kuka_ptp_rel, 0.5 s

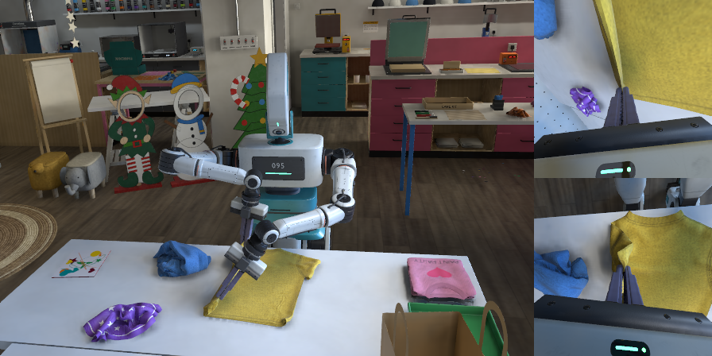R joints 109 26 -103 125 -78 87 106, 315 -112 847, 0 -19 -98, 18 97 -18, 5. L joints 78 5 -80 59 -92 55 43, 604 -130 813, 20 -58 -79, 16 82 -56, 2. Torso joints 255. Base. Camera 1919 276 1725, -92 -17 -35, -16 99 -4

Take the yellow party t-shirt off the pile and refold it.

R: PTP_REL {A1 -3.68, A2 -8.46, A3 -3.06, A4 -5.98, A5 -2.78, A6 -1.45, A7 8.92}
R: GRIP(6.3)
L: PTP_REL {A1 -2.55, A2 2.07, A3 1.64, A4 -0.95, A5 2.87, A6 -0.19, A7 -6.29}
L: GRIP(0.0)
